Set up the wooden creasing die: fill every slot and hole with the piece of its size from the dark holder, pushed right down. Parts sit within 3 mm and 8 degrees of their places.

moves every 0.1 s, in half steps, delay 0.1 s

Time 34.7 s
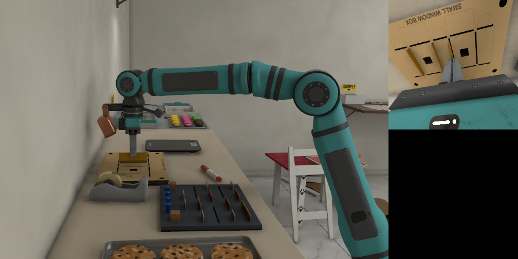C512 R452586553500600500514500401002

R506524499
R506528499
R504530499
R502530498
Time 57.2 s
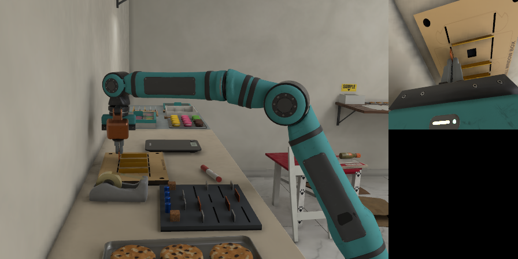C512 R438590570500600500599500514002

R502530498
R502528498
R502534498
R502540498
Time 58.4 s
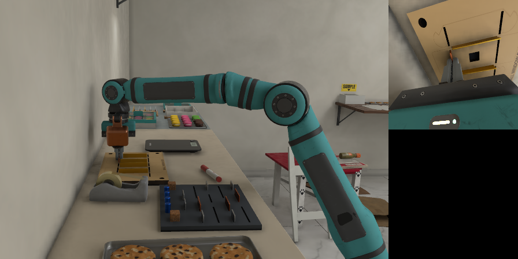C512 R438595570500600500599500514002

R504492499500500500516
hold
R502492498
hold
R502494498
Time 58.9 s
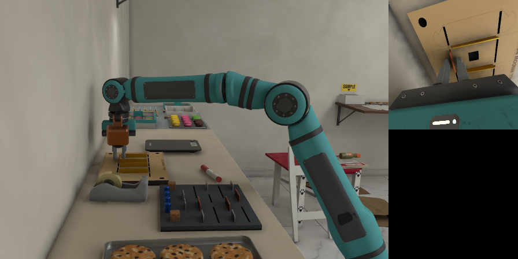C512 R438594570500600501599500514018

R502484498
R505470497
R510446489
R522430475
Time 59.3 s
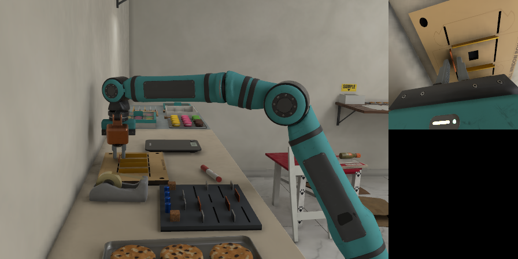C512 R438592570500600500599500514018

R542434443
R564450414500502502500
R582470390
R589484379
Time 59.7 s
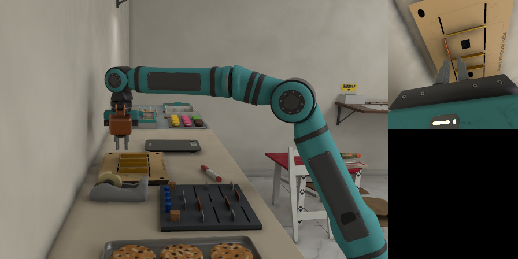C512 R442583564500600500599500513018

R591492375
R591496375
R593498373498502500500
R593498373
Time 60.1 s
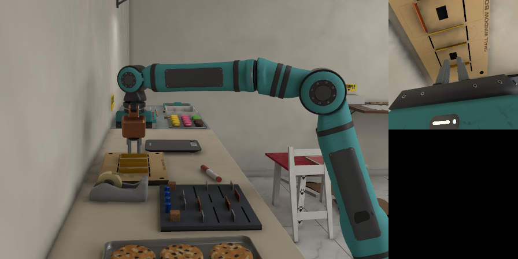C512 R456582545500600501599500513018

R593498373
R592496374500502500500
R592496374
R593496374
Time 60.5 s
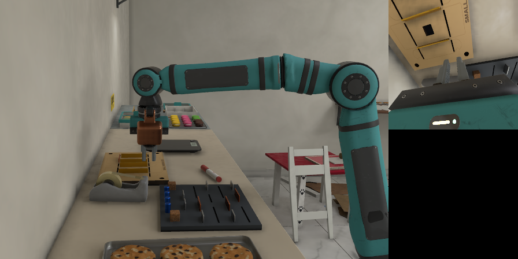C512 R470582525499600500599500512018

R593498374498502498500
R593498374
R593498374
R592498375498502500500
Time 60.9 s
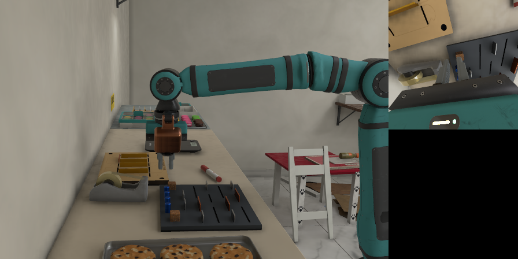C512 R483582506500600501599500511018

R591498377
R587502380
R577508395
R563518414500502500500
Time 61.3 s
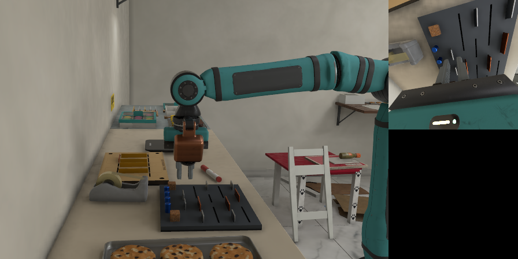C512 R497582487500600501600500510018

R542522444
R523526470
R509518489498500500500
hold
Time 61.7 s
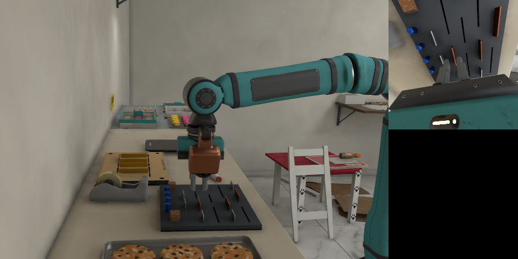C512 R505585476500600501600500509018

hold
hold
R502498500
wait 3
R502498500
hold
hold
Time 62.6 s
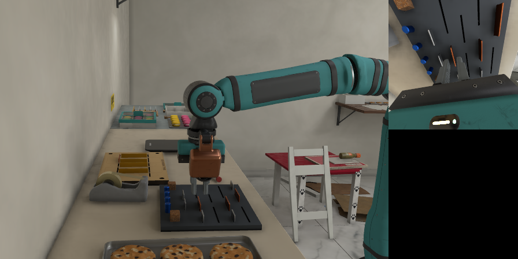C512 R505587476500600500600500509018

R502512502
R502526502
R502536502
R502538502
R502530500
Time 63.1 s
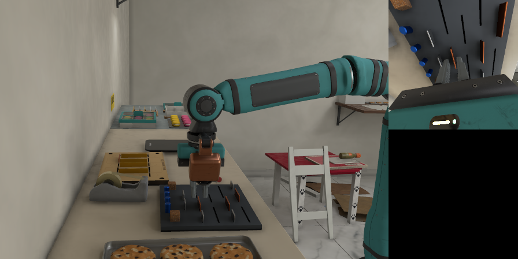C512 R505590476500600500600500509018

R502520500
hold
hold
hold
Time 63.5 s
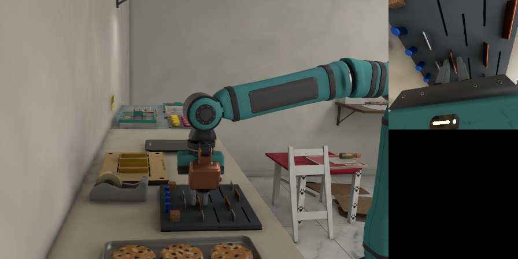C512 R505594476500600500600500509018

R502498500500500500482
hold
hold
hold
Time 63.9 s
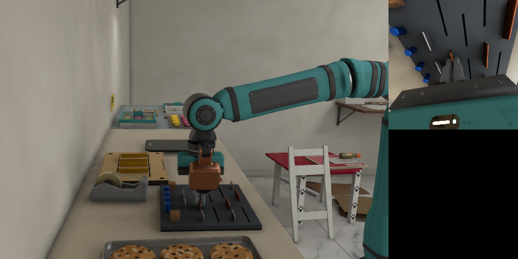C512 R505594476500600500600500509002

R502496500
R502486500
R502474500
R502448504
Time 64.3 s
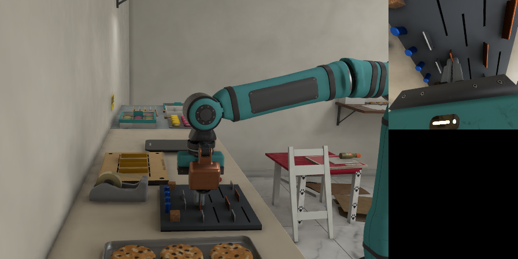C512 R505594476500600500600500509002

R497428514
R482422543
R469432577
R454456608
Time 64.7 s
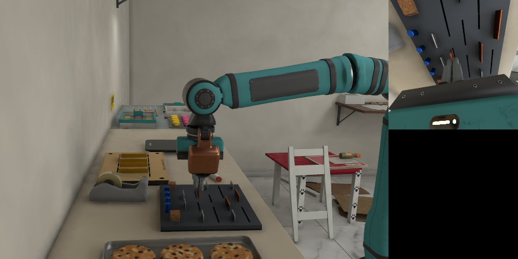C512 R504584479500600500600500509002

R448474626500498500500
R445488633
R443494635502498500500
R444498637
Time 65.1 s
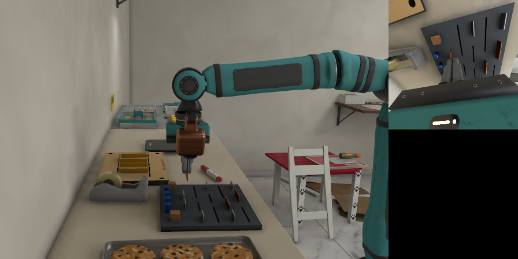C512 R496580497500600499599500510002

R444498637502498500500
R444500637
R443498637
R443498637502498500500
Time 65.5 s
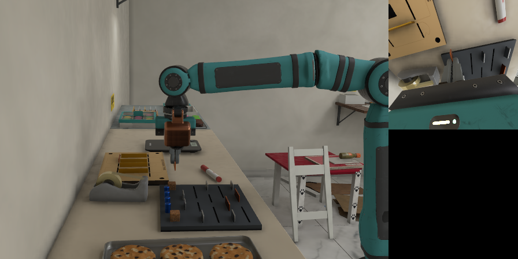C512 R487580518500600499599500511002

R443498637
R443498634
R442498634502498502500
R444498634
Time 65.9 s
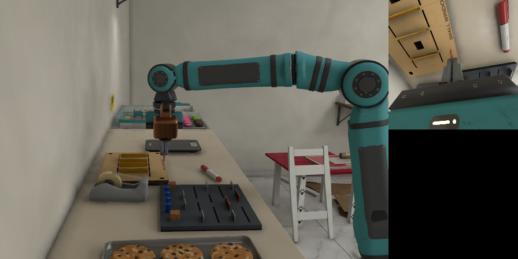C512 R477580539501600499599500512002

R444498634
R446500632502498500500
R448504625
R456516607502498500500
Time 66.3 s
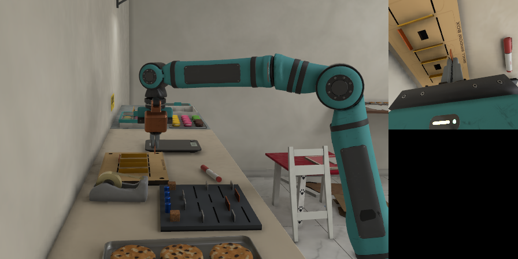C512 R468580560500600499599500513002

R467524582
R481528552
R490526527
R499518510
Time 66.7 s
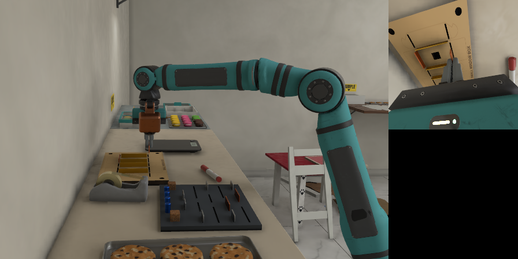C512 R463584573500600500599500513002

hold
hold
R502498498
hold
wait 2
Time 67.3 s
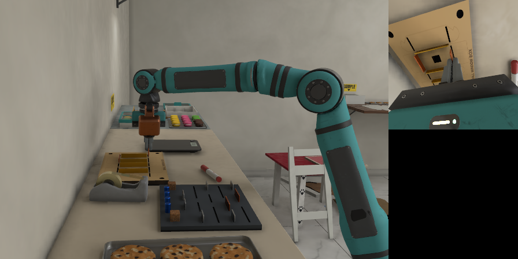C512 R462586574500600500599500513002

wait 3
R504506499
R504516499
R504526499
R502530498
R502532498
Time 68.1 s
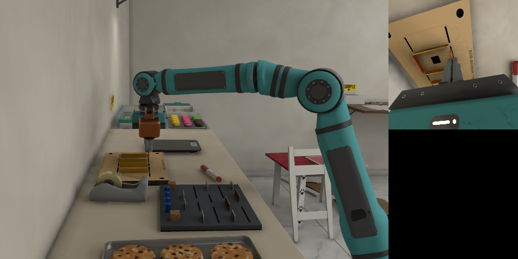C512 R463588574500600500599500513002

R502532498
R502530498
R502530498
R502534498
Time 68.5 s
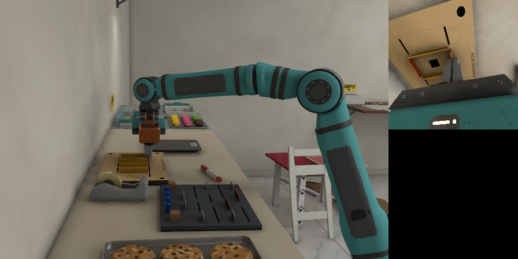C512 R463593574500600500599500513002

R502540498
hold
R502528498
R502510498
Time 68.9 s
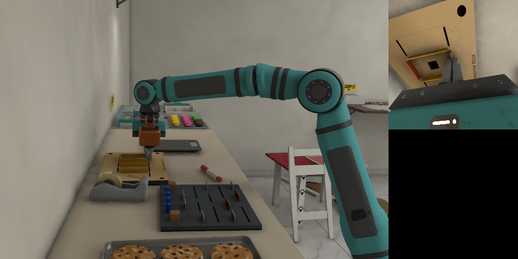C512 R463595574499600501599501513002

R502496498
R502492498
hold
hold
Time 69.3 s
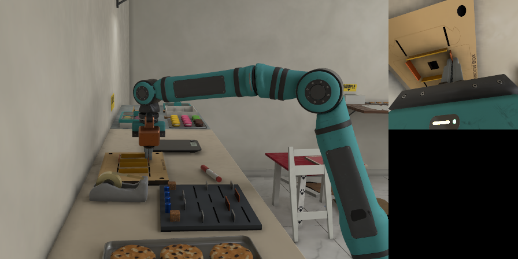C512 R463595574500600501599500513002

hold
R502492498500500502516
hold
hold
hold
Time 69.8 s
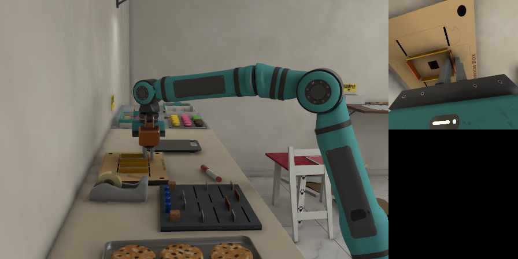C512 R463594574500600501599500513018

R502496498
R504486499
R504470497
R512446487
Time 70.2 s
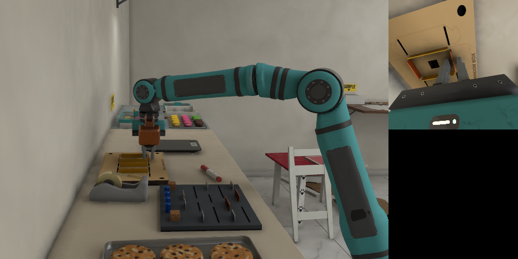C512 R463593573500600501599500513018

R524428475
R548432446500500500500
R574448417
R591470393
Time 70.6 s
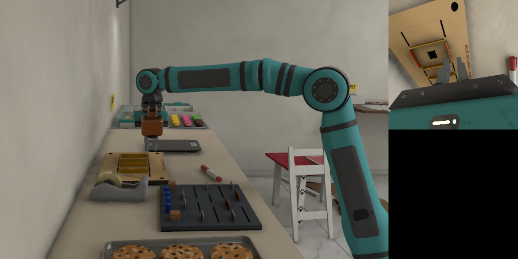C512 R466584569500600500599500513018

R601484382500502500500
R601494380
R603496381
R602498380498502500500
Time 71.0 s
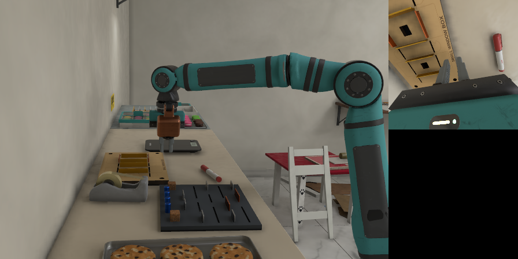C512 R481582551499600501599500513018

R604498378
R604498380
R603498380498502500500
R603498379
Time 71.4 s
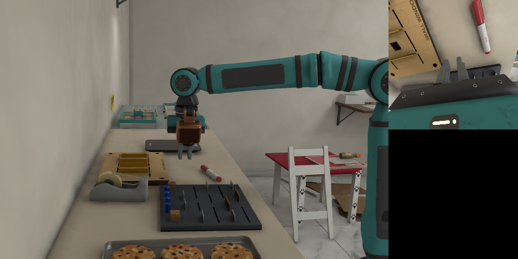C512 R496582533500600501599500512018

R603498379
R604498379500502500500
R604498381
R602498382498502500500
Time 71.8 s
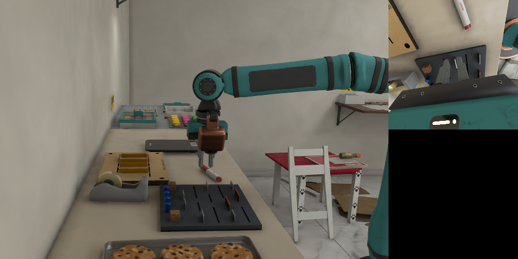C512 R512582514499600501599500511018

R597500386498502500500
R585508400
R571516417
R548524446498502498500
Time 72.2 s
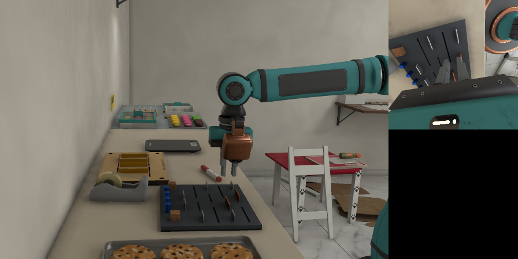C512 R526583497499600501600501510018

R527526471
R511520489
hold
hold
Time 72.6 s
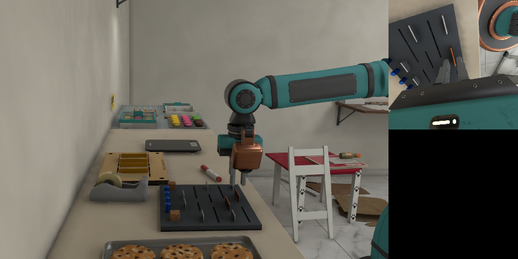C512 R531587492500600500600500509018

hold
R502498500
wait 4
R502500502
hold
hold
R502512500
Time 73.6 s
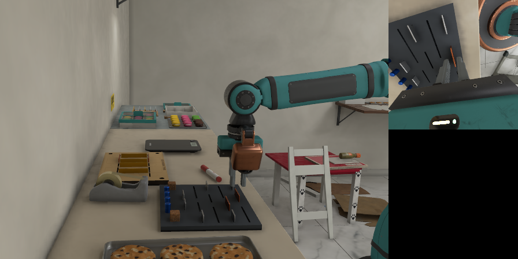C512 R531587492500600500600500509018

R502526502
R502536502
R502536502
R502528500
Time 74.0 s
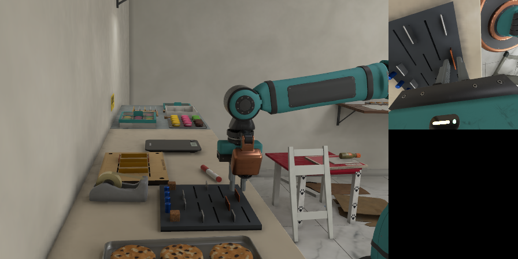C512 R531591492500600500600500509018

R502518500
R502510500
hold
hold
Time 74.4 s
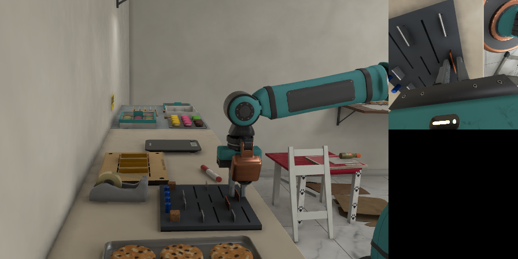C512 R531594492500600500600500509018

R502498500500500502482
hold
hold
hold
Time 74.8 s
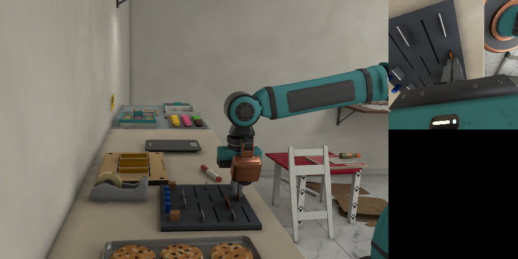C512 R531595492500600500600500509002

R502496500
R502486500
R500470500
R496444504
R485422511
